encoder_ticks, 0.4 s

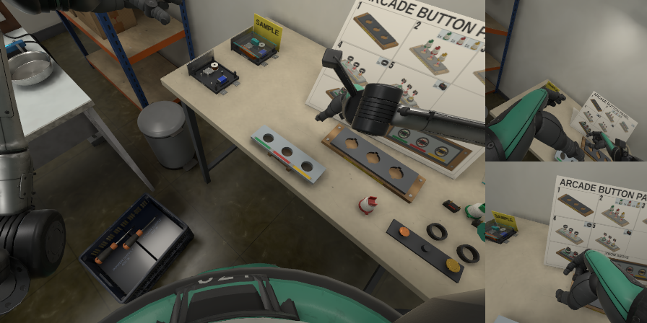R joints 42 72 -62 130 18 -76 128, 464 -267 100, 38 26 -89, 58 -81 1, 19, tips 15 23 124, 16 71 126, 6 44 74, -10 40 66, -21 39 59. L joints 37 13 -5 106 68 -80 47, 518 42 337, -20 -91 -36, -98 19 7, 96, tips 15 12 123, 21 -106 124, 4 -106 125, -13 -107 122, -28 -104 102. Torso joints 285. Base. Camera 106 -10 523, 50 -8 -86, -14 -99 1
2521,2871,1348,3528,2252,1178,3506,19,15,23,124,16,71,126,6,44,74,-10,40,66,-21,39,59,2472,2200,1992,3257,2827,1136,2586,96,15,12,123,21,-106,124,4,-106,125,-13,-107,122,-28,-104,102,285,0,0,2048

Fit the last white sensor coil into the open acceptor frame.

2521,2873,1348,3528,2253,1183,3502,19,15,23,124,15,71,126,6,44,74,-10,40,66,-22,39,59,2472,2201,1993,3257,2828,1136,2586,96,15,12,123,21,-106,124,4,-106,125,-13,-107,122,-28,-104,102,285,-22,-29,1900
